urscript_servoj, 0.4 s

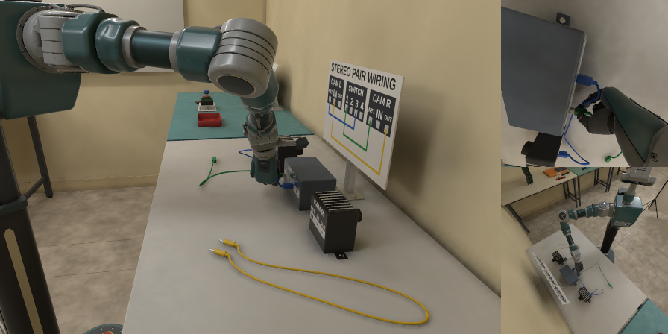R joints 86 72 -123 103 -112 22 20, 541 -304 60, 85 40 -34, -33 -11 -94, 0, tips 22 52 121, 23 74 128, 5 40 64, -10 38 59, -21 38 54. Torso joints 737. Base. Camera -256 -862 463, 72 59 -37, 64 -77 0
servoj([1.4937, 1.2603, -2.1441, 1.7969, -1.9547, 0.3854, 0.3492])
rq_move(255)
set_thumb([0.022, 0.052, 0.121])
set_index([0.023, 0.074, 0.128])
set_middle([0.005, 0.040, 0.064])
set_ring([-0.010, 0.038, 0.059])
set_little([-0.021, 0.038, 0.054])
set_torso([0.737])
set_base([0.000, 0.000, 0.0000])

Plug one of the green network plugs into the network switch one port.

servoj([1.4566, 1.2874, -2.1337, 1.7842, -1.8907, 0.2646, 0.3441])
set_thumb([0.025, 0.061, 0.117])
set_index([0.022, 0.062, 0.126])
set_middle([0.005, 0.040, 0.065])
set_ring([-0.010, 0.037, 0.059])
set_little([-0.020, 0.037, 0.055])
set_base([0.000, 0.000, -0.0003])
